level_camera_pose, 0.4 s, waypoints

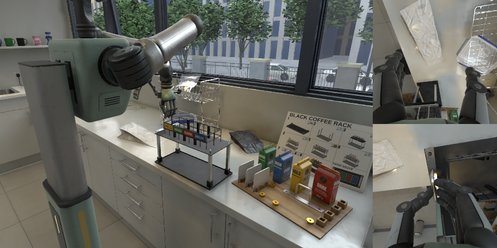R -110 389 1229, 0 100 -2, 68 -1 -73, 3, tips 0 -12 145, 23 8 146, 0 9 146, -23 10 146. L -277 351 1550, 0 100 0, 83 0 55, 126, tips 0 76 145, 23 -74 147, 0 -74 147, -23 -74 147. Base. Camera 661, -1 34 94, 100 2 0
R472597557500600498568499427003t500500500i500500500m500500500r500500500 L431588637500600500583500555126t500500500i500500500m500500500r500500500 B500500500

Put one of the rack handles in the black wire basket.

R472600557500600498569499428000t500502500i500498500m500499500r500499500
